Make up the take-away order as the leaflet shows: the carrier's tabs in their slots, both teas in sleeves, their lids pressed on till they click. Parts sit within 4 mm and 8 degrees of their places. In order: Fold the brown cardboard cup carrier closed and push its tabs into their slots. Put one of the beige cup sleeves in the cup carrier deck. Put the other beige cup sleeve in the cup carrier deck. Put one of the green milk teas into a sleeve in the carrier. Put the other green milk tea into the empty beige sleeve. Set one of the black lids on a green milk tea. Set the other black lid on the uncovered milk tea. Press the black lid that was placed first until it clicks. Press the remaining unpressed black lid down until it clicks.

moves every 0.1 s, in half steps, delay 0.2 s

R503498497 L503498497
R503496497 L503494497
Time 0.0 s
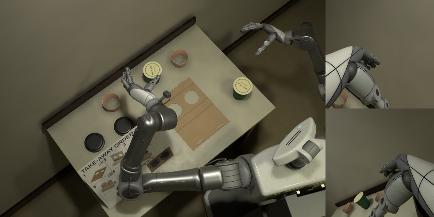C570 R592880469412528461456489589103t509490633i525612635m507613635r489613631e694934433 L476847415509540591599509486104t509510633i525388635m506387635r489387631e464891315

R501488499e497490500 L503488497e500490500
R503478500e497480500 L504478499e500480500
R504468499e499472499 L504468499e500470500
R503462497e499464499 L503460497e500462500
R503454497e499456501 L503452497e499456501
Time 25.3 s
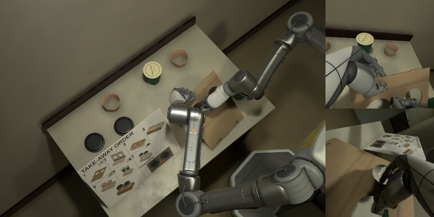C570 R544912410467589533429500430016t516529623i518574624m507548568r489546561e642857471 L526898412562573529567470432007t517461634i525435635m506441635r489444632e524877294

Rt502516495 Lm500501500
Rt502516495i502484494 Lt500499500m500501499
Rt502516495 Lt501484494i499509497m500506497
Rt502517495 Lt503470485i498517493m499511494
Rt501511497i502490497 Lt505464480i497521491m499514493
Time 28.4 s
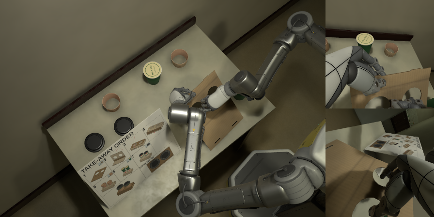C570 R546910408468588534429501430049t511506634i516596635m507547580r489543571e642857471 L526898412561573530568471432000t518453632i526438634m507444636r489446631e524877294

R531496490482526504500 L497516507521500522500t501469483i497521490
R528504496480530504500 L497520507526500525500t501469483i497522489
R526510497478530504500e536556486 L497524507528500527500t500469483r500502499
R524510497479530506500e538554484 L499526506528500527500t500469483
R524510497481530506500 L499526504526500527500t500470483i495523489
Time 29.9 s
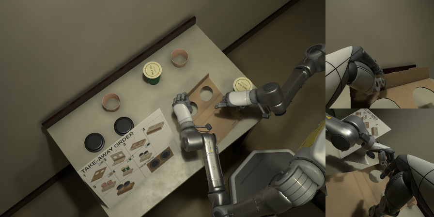C570 R566913402471596503405471507049t511506634i516596635m507547580r489543571e670896454 L521919418513561578555561443000t518453632i522436635m506444636r489448631e561909284

R526512497480530504500e535538454 L505522497520500518500t498471485r500504498
R524514497478530504500e537536452 L504518497518500517500t498471485
R522514496479528506500 L504512497515500513500t498471485r500501499
R522516496481528506500 L504504497508500509500t497471485r500502499
R522518496480530504500 Lt497471485
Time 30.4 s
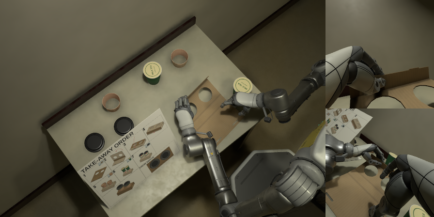C570 R572916402466594493413472540049t511506634i516596635m507547580r489543571e681907441 L521926417503547588542579457000t518453632i522436635m506444635r489448630e569913286

R519518494478530504500 Lt497471485
R519522494478530504500e530524445 Lt497471485
R519524494480530504500 Lt496471485
R517524494480530504500 Lt496472485
R515526493478528504500 Lt496472485
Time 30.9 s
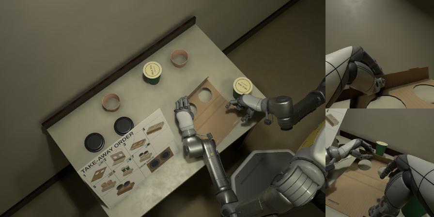C570 R577921400458590484429479568049t511506634i516596635m507547580r489543571e691915425 L522926417501544590540582459000t518453632i522436635m506444635r489448630e570914287

R513530491478528504500 Lt496472485
R513530493480530504500e521512443 L502500500t496472486m499517490
R513528493482526504500 Lt495472486
R509522494486520503500 Lt495472486
R505514495490514502500 Lt495472485
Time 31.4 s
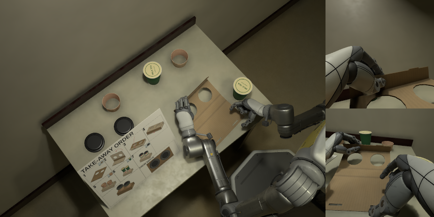C570 R581929398450584480452493587049t511506634i516596635m507547580r489543571e698920408 L521926417501544590540582459000t518453632i522436635m506444635r489448630e570914287

R504506497 Lt495472485
Lt495472486
Lt495472486
Lt495472486
R502506502 Lt495472485
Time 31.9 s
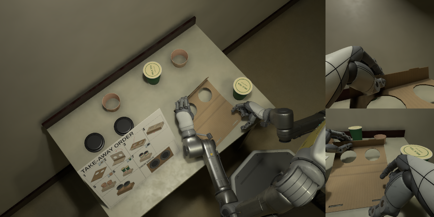C570 R582933397446582479462499592049t511506634i516596635m507547580r489543571e700920402 L521927417501544590540582459000t518453632i523436635m508444636r489448630e570914287

R506528507500498500500 Lt495472485
R506546509e520494516 L502498502502498500500t495472485
R506542507 Lt495472485
R502530502 Lt495472485m497517489
R502522500 L502502500t495472485
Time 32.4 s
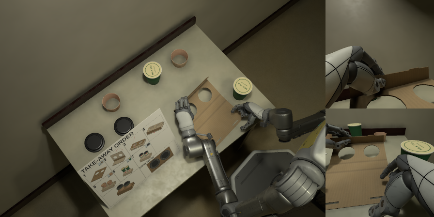C570 R582940398447582478461499592049t511506634i516596635m507547580r489543571e703920404 L521926417501544590541582459000t518453632i523437635m508444636r489448630e570914287

R502520500 Lt495472486
R502520500500498500500 L504496497t495471485
R502520500 L507486494t495471485
L514472489t495471485
L517462484500498500500t495471485
